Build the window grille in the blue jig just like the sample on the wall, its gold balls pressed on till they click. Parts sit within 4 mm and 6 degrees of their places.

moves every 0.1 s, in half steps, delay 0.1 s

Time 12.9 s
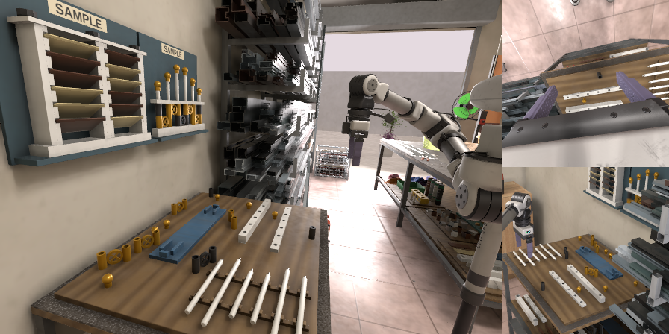C514 R585541451500600499475499403110e666513474

hold
B504500500
B515500500
B529500499
B543500499
B553501499
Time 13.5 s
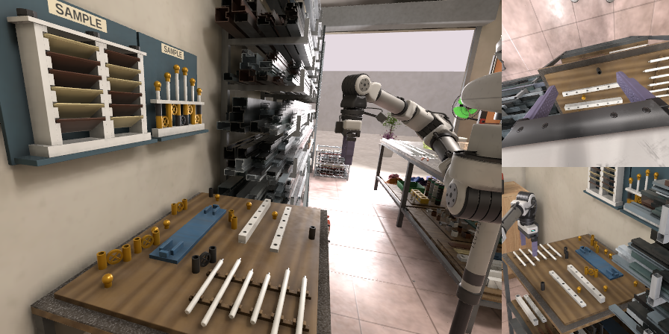C514 R577540453499600499475499403110e660513476

B560501499
B562501498
B559500498
B553500499
B544500499
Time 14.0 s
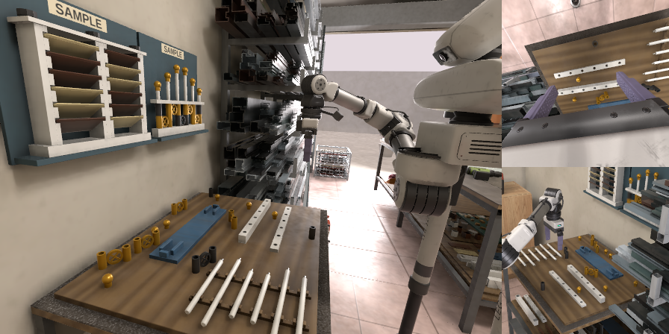C514 R547541461500600499474499403110e631513483

B532500499
B517500499
hold
hold
hold
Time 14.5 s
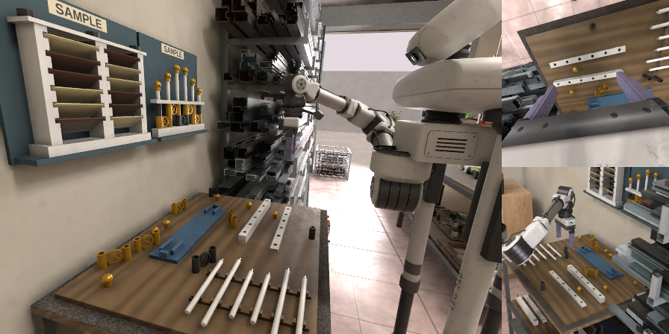C514 R536541464500600499474499403110e617513487

hold
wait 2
R500498500
R500490500e500488500
R500476500e500476500
R500464500e500464500
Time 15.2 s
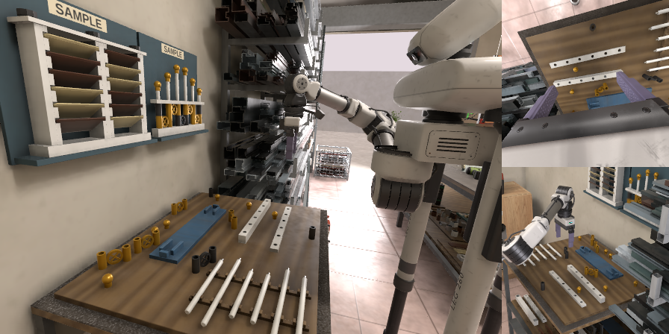C514 R536540464500600499474499403110e618513487

R500456500e500458500
R500446500e499452498
R500448500e499454498
R500458500e500458500
R500458500e500458500
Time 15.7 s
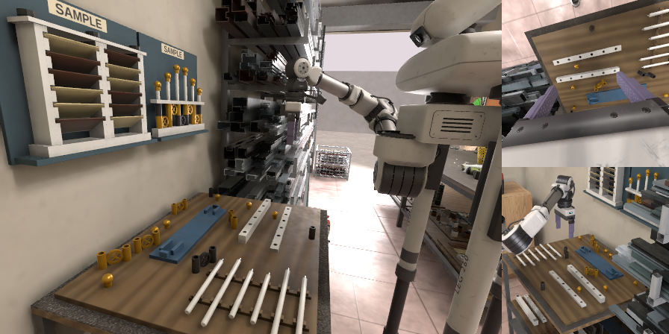C514 R536528464500600499474499403110e618501487

R500460500e500460500
R500462500e500462500
R500462500e500462500
R500460500e500462500
R500462500e500462500
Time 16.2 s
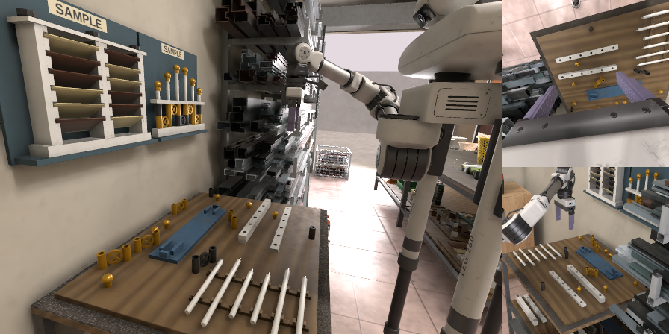C514 R536517464500600499474499403110e617491487

R500462500e500462500
R500464500e501462502
R500460500e500458500
R500458500e500458500
R500458500e500460500
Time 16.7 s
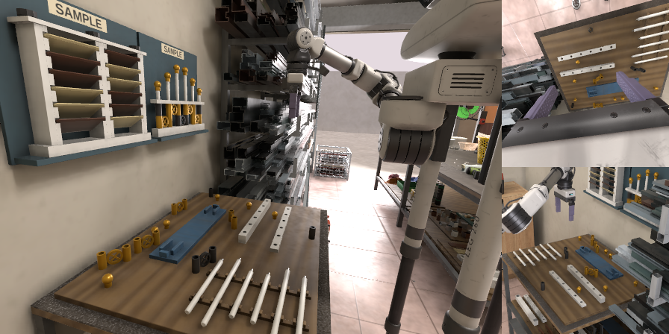C514 R536507464500600499474499403110e617480487

R500462500e500462500
R500466500e501464502
R500474500e504466502
R500486500e503476500
Re501494502
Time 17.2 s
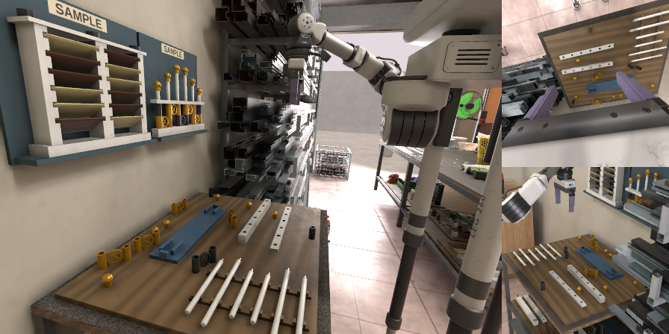C514 R536497464500600499474499403110e618470487

hold
hold
hold
R494522502500510500500
R489548506500522500500
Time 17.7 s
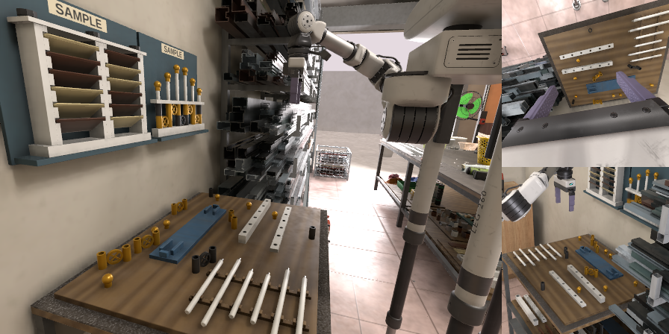C514 R536497464500600499474499403110e618469487

R482574509500534500500e504508502
R476592512500544500460e498510504
R474602513500548500460e493514508
R474604513500548500460e489514509
R474604513500550500460e485514510
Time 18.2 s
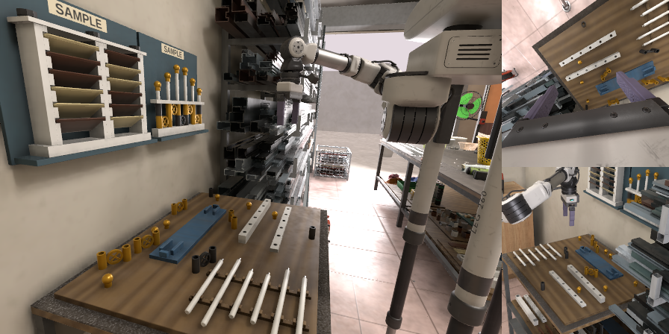C514 R532514466500600499448499414110e617472489

R473604511501550502460
R473602511501548502466
R473602514500548500500e473528517
R473604514500550500500e470530517
R473604514501550502500e466532515
